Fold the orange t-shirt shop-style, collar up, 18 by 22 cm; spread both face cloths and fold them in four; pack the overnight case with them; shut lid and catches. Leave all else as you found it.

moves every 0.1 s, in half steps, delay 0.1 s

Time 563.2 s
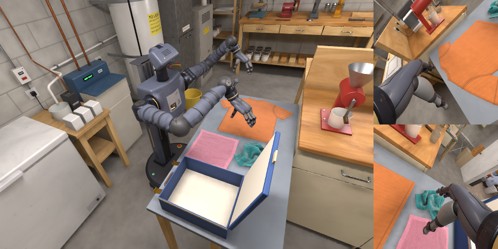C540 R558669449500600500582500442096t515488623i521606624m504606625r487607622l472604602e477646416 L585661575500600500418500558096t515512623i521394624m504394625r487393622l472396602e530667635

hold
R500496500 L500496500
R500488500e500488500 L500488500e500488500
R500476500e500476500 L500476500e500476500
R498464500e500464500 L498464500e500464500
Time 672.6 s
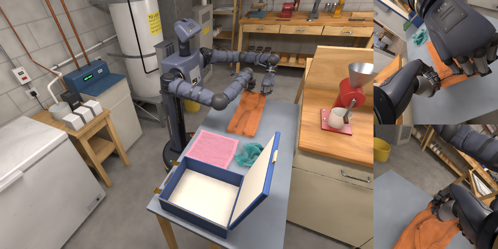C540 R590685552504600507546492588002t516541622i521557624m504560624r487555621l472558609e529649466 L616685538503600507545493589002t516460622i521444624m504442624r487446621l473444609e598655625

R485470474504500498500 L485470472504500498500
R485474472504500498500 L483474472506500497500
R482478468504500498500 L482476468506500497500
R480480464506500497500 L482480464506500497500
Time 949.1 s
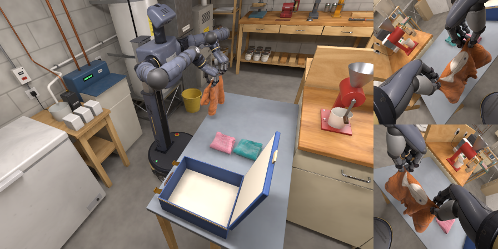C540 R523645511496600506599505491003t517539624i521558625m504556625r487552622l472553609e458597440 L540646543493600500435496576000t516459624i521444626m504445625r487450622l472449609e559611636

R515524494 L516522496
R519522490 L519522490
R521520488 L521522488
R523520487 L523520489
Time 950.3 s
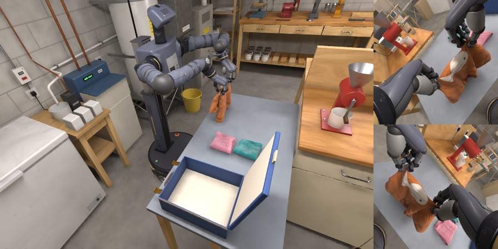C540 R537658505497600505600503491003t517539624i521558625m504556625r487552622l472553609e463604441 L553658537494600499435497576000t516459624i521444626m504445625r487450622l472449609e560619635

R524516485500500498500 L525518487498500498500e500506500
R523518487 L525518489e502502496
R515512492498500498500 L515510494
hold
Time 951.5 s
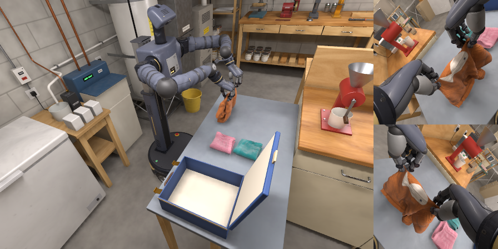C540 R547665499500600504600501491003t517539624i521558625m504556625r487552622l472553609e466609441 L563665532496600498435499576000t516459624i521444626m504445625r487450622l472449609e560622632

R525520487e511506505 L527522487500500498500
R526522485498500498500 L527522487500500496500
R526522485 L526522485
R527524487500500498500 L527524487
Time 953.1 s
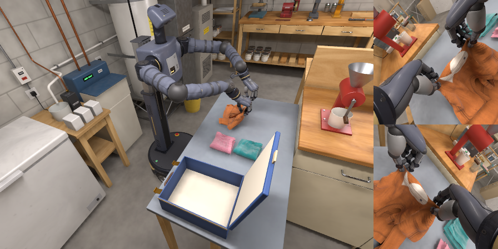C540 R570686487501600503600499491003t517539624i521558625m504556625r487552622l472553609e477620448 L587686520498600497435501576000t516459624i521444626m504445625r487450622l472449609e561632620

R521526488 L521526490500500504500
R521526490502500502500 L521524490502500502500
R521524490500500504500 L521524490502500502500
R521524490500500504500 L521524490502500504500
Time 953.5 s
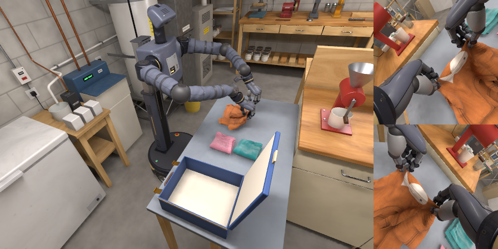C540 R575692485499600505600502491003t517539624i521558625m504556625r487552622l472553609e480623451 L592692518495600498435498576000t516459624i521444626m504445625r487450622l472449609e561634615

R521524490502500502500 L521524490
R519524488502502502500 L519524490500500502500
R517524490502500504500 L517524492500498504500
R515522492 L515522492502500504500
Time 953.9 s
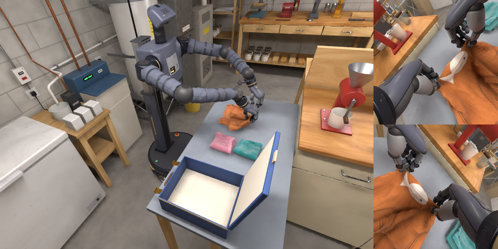C540 R579697483496600506600504491003t517539624i521558625m504556625r487552622l472553609e484627454 L596697515493600500435496576000t516459624i521444626m504445625r487450622l472449609e560637610

R513522494500500504500 L513522494502500504500
R509520493500502504500 L511520495
R509518495502500504500 L509520495502500504500
R509520493502500504500 L507520495502500504500
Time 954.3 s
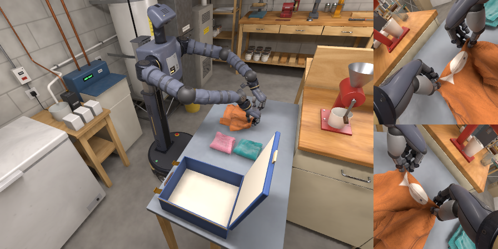C540 R582702481493599507599508491003t517539624i521558625m504556625r487552622l472553609e487630458 L599702514490600501435493576000t516459624i521444626m504445625r487450622l472449609e559639606

R509520495502500504500 L510520497502500504500
R509520495502500504500 L509520495502500504500
R507518495 L510518497
R504512498500500502500 L504510498500500502500
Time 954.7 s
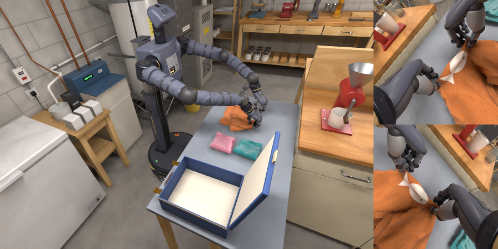C540 R584706480490599509599511491003t517539624i521558625m504556625r487552622l472553609e489634462 L601706513487599503435489576000t516459624i521444626m504445625r487450622l472449609e558641601

hold
hold
L500500502
hold
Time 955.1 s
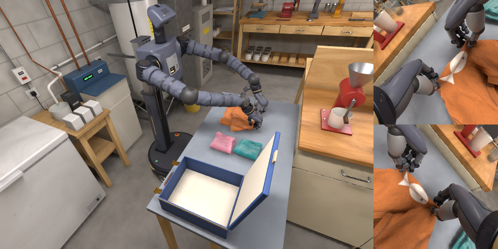C540 R585708480489599509599512492003t517539624i521558625m504556625r487552622l472553609e490635463 L601707512486599503436488576000t516459624i521444626m504445625r487450622l472449609e558642600

hold
L502500502
hold
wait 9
R500504500t500513495i500492497m500495498 L500504500t501486495i500511496m501504498
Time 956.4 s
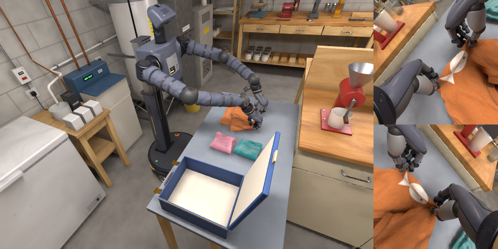C540 R585708480489599509599512491003t517539624i521558625m504556625r487552622l472553609e490635463 L602708513486599503436488576000t516459624i521444626m504445625r487450622l472449609e558642600

R500508500t502524489i499486494m501492496 L500508500t503474488i499517493m501507497
R500508500t504535481i499479491m501489495 L500508500t505464479i498524489m501510495
R500506500 L500506500
R500506500t503527487i501484494m500492496r500501500l500501500 L500504500t503473486i498518492m500507497r500498500l500498500
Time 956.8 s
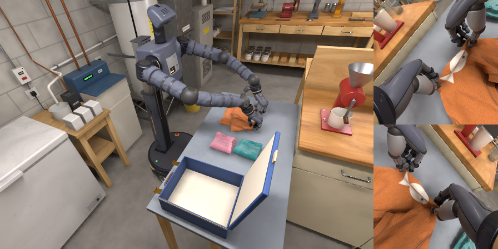C540 R585709480489599509599512491001t515541623i516558625m504556625r487552622l472553609e490636463 L602709513486599503435488576000t516458624i522443626m504446625r487450622l472449609e558642600

Rt501510496i504491497m500497498r500504500l500504500 L500504500t500491496i499508496m500501499r500495500l499495500
Rt500497501i504498500m500501500r500505500l500506500 Lt499504501i500501499m500498501r500493500l500494500
Rt498496501i502499500r500505500 Lt499506501i501500499m500497500r500494500l500494500
Rt498496501 Lt499506501i500501499m500498500l501496500
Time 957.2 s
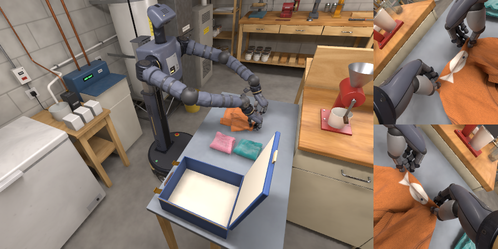C540 R585709480489599509599512491004t516539624i520558626m504557625r487556622l472558609e490636464 L602710513486599503435488576001t516459624i521442626m504444625r487445622l472444609e557643600

Rt498495501i501501500m501503500r500504500l500503500 Lt499508501i500499499m500497500r500496500l501495500
Rt498495500 Lt499506500i500498499l500496500
Rm500502500r500502500 L500498500t499505500i500498500
hold
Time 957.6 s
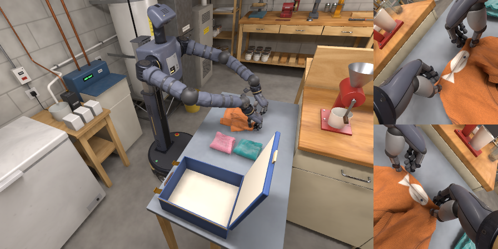C540 R585710480489599509599512491011t515533625i522559626m504560625r487560622l472561609e490636464 L602710513486599503435488576011t515467624i521441625m504441625r487441622l472439609e557643600

Rt499496500i500503500m500502500r500502500l500503500 Lt499504500i500498501m500498500r500497500l500498500
R500498500m500502500 Lt500501500
Rt500495500i499504500m500504500r500504500l500504500 L500498500t500502500i500496500m500496500r500496500l500496500
Rt500496500 Lr500497500
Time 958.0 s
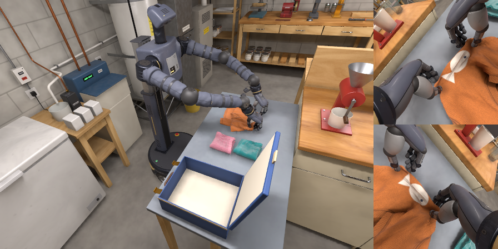C540 R585709480489599509599512491017t514530624i522562626m504562625r487562622l472564609e490636464 L602709513486599503436488576016t514470624i521439626m504439625r487438622l472436609e557643600

R500498500 L502498500
Rt501498500 Lm500499500
Rt501497500i500503500m500503500r500503500l500503500 Lt500502500i500497500m500497500r500497500l500497500
R500498500t501499500
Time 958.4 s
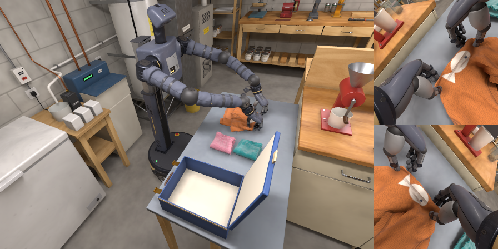C540 R585709480489599509599512491022t515527624i521564626m504564625r487564622l472566609e490636464 L602709513486599503436488576020t515471624i521436625m504436625r487435622l472434609e557642599

Rm500502500 L500498500
Rt500501500
Rt500499500i500503500m500502500r500503500l501503500 Lt500503500i500498500m500497500r500498500l500497500
R500496500 L500496500
R500488500t500498500m500503500 L498488500t501503500i500498500r500498500
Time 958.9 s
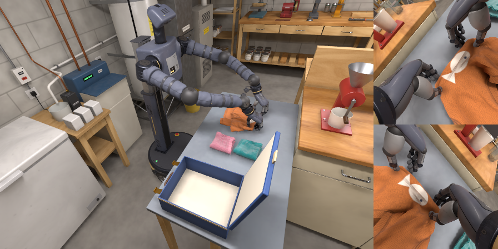C540 R585709480489599509599512491026t515526624i521567626m504567625r487568622l472569609e490636464 L602709513486599503436488576025t514473624i521433625m504433625r487432622l472431609e557642599

R498478500498500496500l500501500 L498478502500500496500e508484513
R494470499495498494500t500498500i500501500r500501500l500501500e490474479 L496470504497502492500t500502500i500499500m500499500r500499500l500499500e511480523
R492462499495498493500e485468476 L497462506497502492500t500501500r500499500
R492456501495498493500m500501500l500501500e487468477 L495456507497502492500t500501500i500499500m500499500r500499500
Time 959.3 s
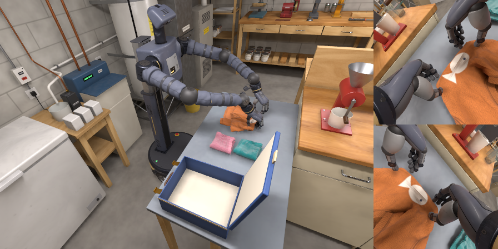C540 R585705480491599508599509492030t515525624i521569626m504570625r487570622l473572609e489633461 L602705513489599502436491576030t515476624i521431625m504431625r487430622l472428609e559640602

R492456501495498493500 L495456507497502490500t500501500
R492458499495498493500t500499500i500501500m500501500r500501500l500501500 L495458507495504491500i500499500m500499500r500499500l501499500
R488458501495498493500l500501500 L493458509495502493500t500501500
R484460504495496493500t500499500m500501500l500501500 L489462511497502492500t500501500i500499500m500499500r500499500l500499500
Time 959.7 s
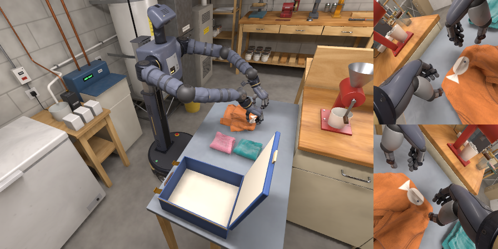C540 R583696479497600504600503493032t515524624i521570626m504571625r487571622l473572609e486627456 L601696514496600500437497577032t515477624i521430625m504430625r487429622l472428609e560636608

R479466506l500501500 L483466514l500499500
R475472509t500499500i500501500r500501500l500501500 L478472517t500501500i500499500m500499500r500499500l500499500
R469478512500500500500 L472476517
R465480512t500499500m500501500l500501500 L470480520t500501500i500499500r500499500l500499500
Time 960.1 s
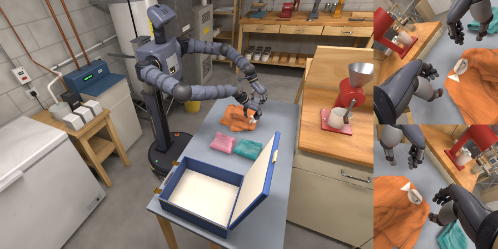C540 R579688481501600501600499495034t515523624i521571626m504571625r487572622l473574609e481622452 L598688517499600498437501578033t515477624i521429625m504429625r487428622l473426609e561633614

R465478514e480478484 L468480522e502496516
R465478514t500499500i500501500r500501500l500501500 L466480522502500500500t500501500m500499500l500499500e501484526
R465480514 L468480522
R463482514498500502500t500499500l500501500 L470480522t500501500i500499500r500499500l500499500
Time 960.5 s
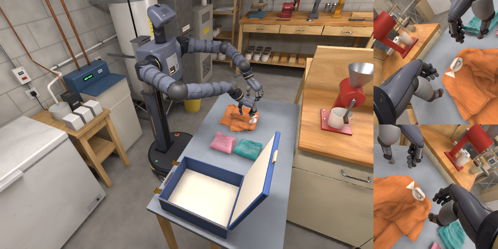C540 R572684483501600501600499494035t515522624i521572626m504572625r487572622l473574609e477618448 L591684521500600499437501578035t515478624i521428625m504428626r487427622l473426609e561631620

R463480512 L468478520
R465478514i500501500m500501500r500501500l500501500 L468478522t500501500m500499500l500499500
R465480514 L468480522
R463480514t500499501m500501500l500501500 L468480522t500501500i499499500r500499500l500499500
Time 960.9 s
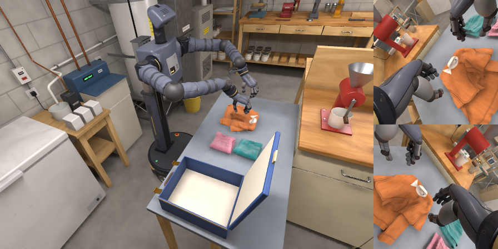C540 R564680486500600500600500494036t515521624i521573626m504573625r487573622l473575609e472616445 L585680526500600499437501578037t515479624i522427625m504427626r487427622l472425609e561628626

R463480512 L468480522
R465478514t500499500m500501500l500501500e481480490 L468480522502500500500t500501500i500499500m500499500l500499500
R465480514 L468480520
R467482514 L470480520
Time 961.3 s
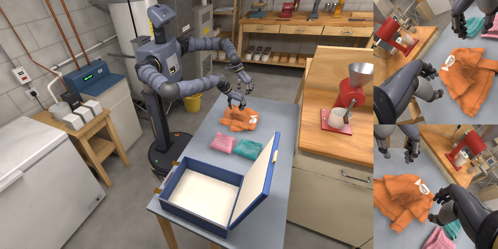C540 R555675489500600500600500495038t514520625i521573626m504574626r487574622l473576609e467612442 L577675531500600500437500578039t515480624i521426625m504426626r487426622l472424609e560626632

R479488508 L481488512
L494496505
hold
hold
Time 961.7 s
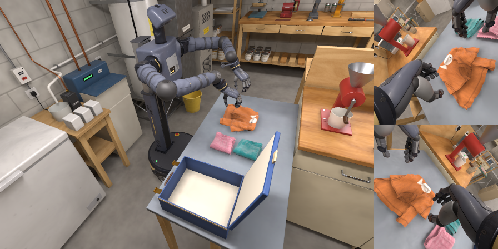C540 R552672491500600500600500494039t514520624i521573626m504574626r487574622l472576609e465612441 L573673533500600500437500578039t515480624i521426625m504426626r487426622l472424609e560626634

hold
hold
L498498498
hold
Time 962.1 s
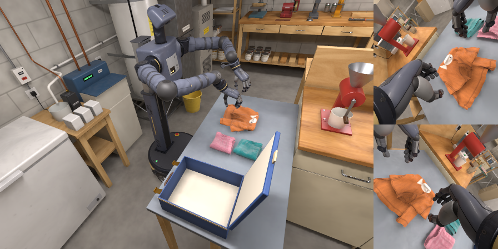C540 R552673491500600500600500494039t514520624i521573626m504574626r487574622l472576609e465612441 L574673533500600500437500578039t515480624i521426625m504426626r487426622l472423609e560626634

hold
hold
hold
R496500500 L496500502 B501500500
R494500503 L494500503e500492500 B503500500
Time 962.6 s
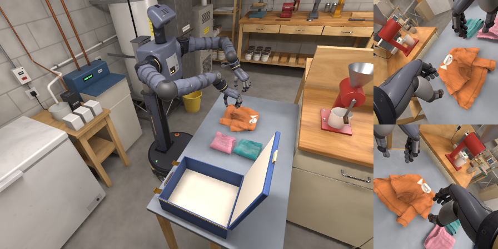C540 R552673491500600500600500495039t514520624i521573626m504574626r487574622l472576609e465612441 L574672533500600500437500578039t515480624i521426625m504426626r487426622l472423609e560626634

R492500503 L492500503 B505500501
R491500505 L489500505 B506500501
R485502508 L485502508 B508500500
R481500510 L483500510 B510500500
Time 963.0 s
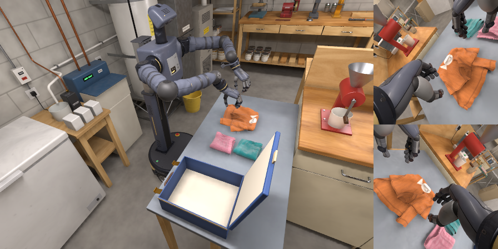C540 R552673491500600501600500495039t514520624i521573626m504574626r487574622l472576609e466611440 L573672533500600500437500578039t515480624i521426625m504426626r487426622l472423609e561625634

R481500508 L481500510 B511500500
R479500510 L479500510 B512500501
R475500513 L475500513 B514500501
R474500515 L474500515 B515500501
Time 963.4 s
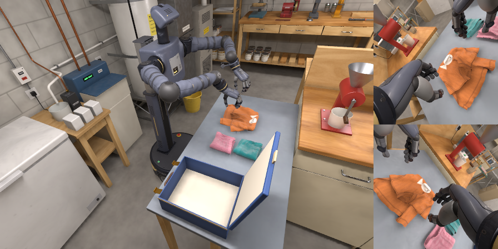C540 R552673491500600500600500495039t514520624i521573626m504574626r487574622l472576609e469612437 L573673533500600500437500578039t515480624i521426625m504426626r487426622l472423609e565625634

R474500515 L474500515 B515500501
R472500515 L473500513 B516500501
R469500514 L471500513 B517500500
R471500513e492494497 L469500514 B517500500
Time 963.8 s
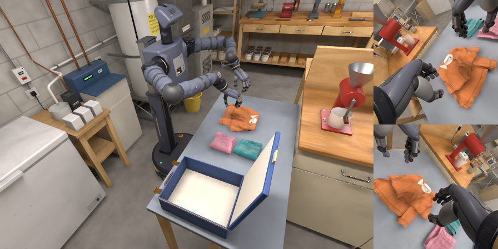C540 R552672491500600500600500495039t514520624i521573626m504574626r487574622l472576609e473612433 L574673534500600500437500578039t515480624i521426625m504426626r487426622l472423609e569625633

R471500513 L471500513 B516500501
R472500515 L472500515 B516500501
R474500515 L472500515 B515500501
R475500513 L473500513 B514500500
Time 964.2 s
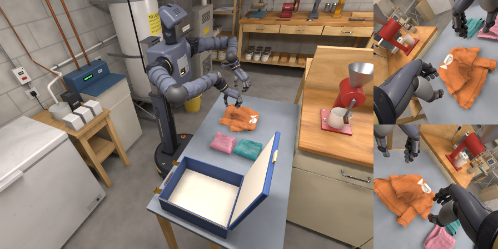C540 R552673491500600500600500495039t514520624i521573626m504574626r487574622l472576609e478612429 L574673534500600500437500577039t515480624i521426625m504426626r487426622l472423609e575626633

R475500511 L477500511500502500500 B513500500
R475500511 L477498509e498494504 B513500501
R481500510 L479498510e498492504 B512500501
R483500510 L483500510 B510500501
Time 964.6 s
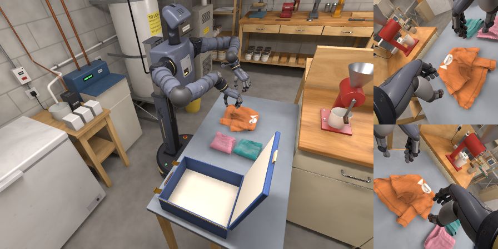C540 R552673491500600500600500495039t514520624i521573626m504574626r487574622l472576609e482612426 L574673533500600500437500578039t515480624i521426625m504426626r487426622l472423609e579626632

R485498508498502500500 L487502508 B508500500
R487498506 L489500505 B506500500
R492500503500500500500 L490498503 B504500500
R496500502
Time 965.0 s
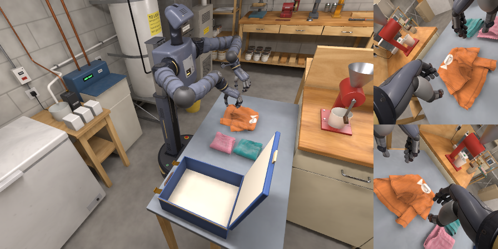C540 R552673491500600500600500495039t514520624i521573626m504574626r487574622l472576609e485612424 L574673533500600500437500578039t515480624i521426625m504426626r487426622l472423609e582625631

L498500500
hold
R498500500
hold
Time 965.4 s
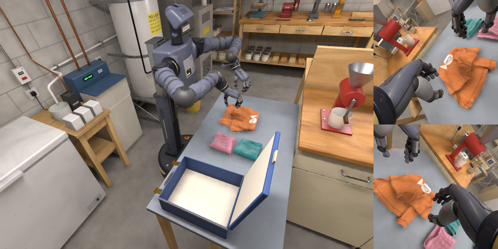C540 R552673491500600500600500495039t514520624i521573626m504574626r487574622l472576609e485612424 L574672534500600500437500578039t515480624i521426625m504426626r487426622l472423609e583625631

hold
hold
R500516498500504498500 L498514498500498500500
R499530494500506498500 L496530498498494498500m500501500
R499538494500508498500 L494538499498492498500
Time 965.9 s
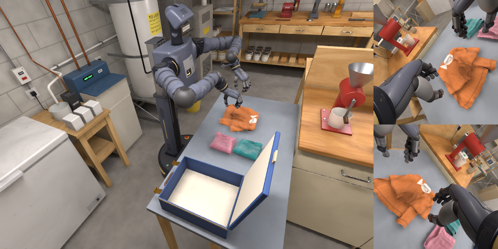C540 R552675491501600500600499493039t514520624i521573626m504574626r487574622l472576609e485615424 L573675533500600500436500577039t515480624i521426625m504426626r487426622l472423609e583627630

R501538492500508498500 L494536497498492498500
R499538494500508498500 L494534497498494498500
R499536494500510498500m500499500l500499500 L494536499500494498500i500501500l500501500
R499536494500510498500 L496536498500494498500
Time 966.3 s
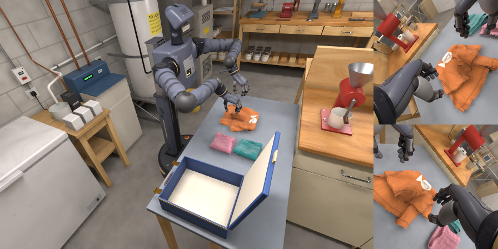C540 R552682490502600500599498488039t514520624i521573626m504574626r487574622l472576609e486619424 L572681533501600498433502574039t515480624i521426625m504427626r487426622l472423609e582631629

R501538492500508498500e504518504 L496536496498492498500
R501538492498508498500 L494536497498492498500
R499536494498508496500t501501500i500499500r500499500 L494536497498494498500m500501500r500501500
R499536494500508496500 L494536499498494498500t500499500
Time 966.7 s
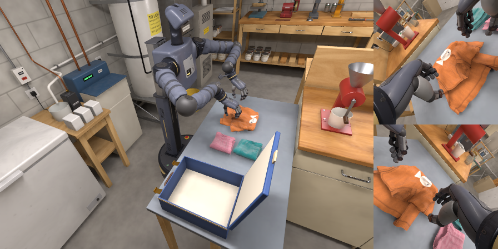C540 R552690488503600499598497481038t514520624i521573626m504573626r487574622l472576609e487624424 L571689532503600497429504570038t515480624i521427625m504427626r487426622l472424609e582637627

R499538494500508498500 L496534498500494498500e499518490
R499538494500508498500 L496534496500492498500e501518490
R501536492500508498500m500499500 L496536496498492498500i500501500e497522488
R501536492500508498500 L494536499498494498500
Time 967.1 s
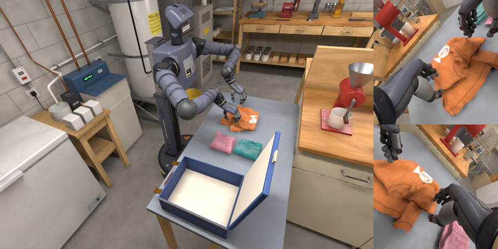C540 R552698487505600498597494475037t515521624i521572626m504573626r487573622l472576609e487630425 L570697532504600497426505567037t515479624i521427625m504427626r487427622l472424609e581642625

R499536494500508498500 L494534499498494498500
R498532498 L496530498
R500526500 L498526498
R500522500 L500524500
